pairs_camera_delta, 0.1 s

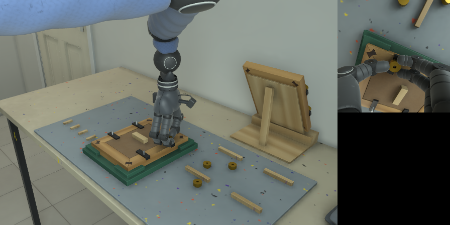R 1 86 1073, 2 89 45, -46 41 -79, 14, tips 0 -20 158, 15 16 160, -15 17 160. Base. Camera 614, -1 -90 -44

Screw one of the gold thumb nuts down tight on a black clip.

position x=+0 y=+0 z=+0 rotation rx=+0.2 ry=+20.3 rz=+10.1 grip=-14 thumb thumb_x=+0 thumb_y=+4 thumb_z=-2 index index_x=+0 index_y=-3 index_z=-1 middle middle_x=+0 middle_y=-3 middle_z=-1 | base forward=+0 left=+0 turn_left=+0.0
